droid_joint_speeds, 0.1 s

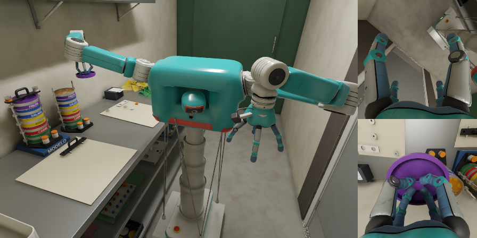R joints 101 80 88 84 -110 -94 -100, -61 -730 337, 0 0 -100, 69 -72 0, 14, tips 0 -13 121, 14 0 122, 0 14 122, -13 0 122. L joints 80 69 -48 110 -75 108 -28, 407 278 341, 0 0 -100, 0 -100 0, 126, tips 0 73 123, 73 0 123, 0 -73 123, -73 0 123. Torso joints 478. Base. Camera 959 226 696, -83 -28 -47, -32 95 0

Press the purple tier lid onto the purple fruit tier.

[-0.05, -0.05, 0.23, -0.70, 0.04, -0.06, 0.77, 1.00, 0.000, 0.000, 0.000, 0.000, 0.000, 0.000, 0.000, 0.000, 0.000, 0.000, 0.000, 0.000, 0.00, 0.00, 0.00, 0.00, 0.00, 0.00, 0.01, 0.00, 0.000, 0.000, 0.000, 0.000, 0.000, 0.000, 0.000, 0.000, 0.000, 0.000, 0.000, 0.000, 0.000, 0.000, 0.000, 0.00]
